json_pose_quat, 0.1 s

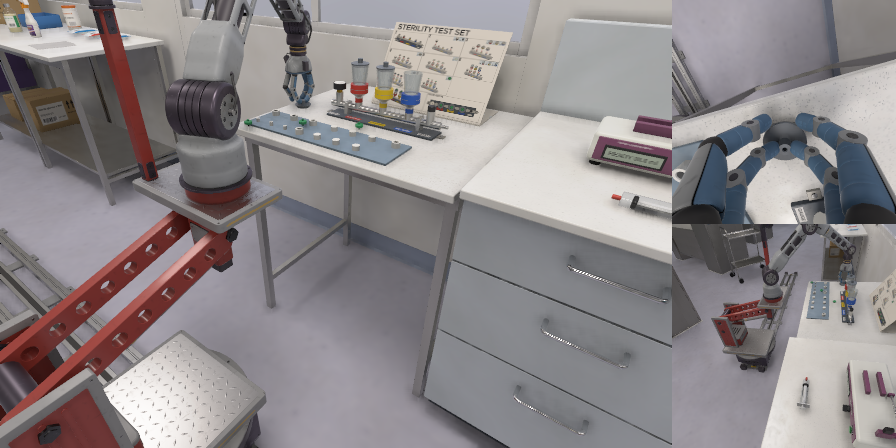R 881 229 889, -1 0 -100, 97 -25 -1, 26, tips 18 -21 146, 18 21 147, -18 14 148, -18 -13 148. Base. Camera -240 -769 1316, 67 50 -55, 60 -80 0
{"arm": {"position": [0.881, 0.229, 0.889], "rotation": [0.003, -0.792, -0.610, 0.005], "gripper": 0.026, "thumb": [0.018, -0.021, 0.146], "index": [0.018, 0.021, 0.147], "middle": [-0.018, 0.014, 0.148], "ring": [-0.018, -0.013, 0.148]}, "base": [0.000, 0.000, 0.000]}

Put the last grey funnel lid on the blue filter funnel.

{"arm": {"position": [0.880, 0.227, 0.895], "rotation": [0.003, -0.795, -0.607, 0.005], "index": [0.018, 0.021, 0.146], "middle": [-0.018, 0.008, 0.146], "ring": [-0.018, -0.005, 0.145]}}
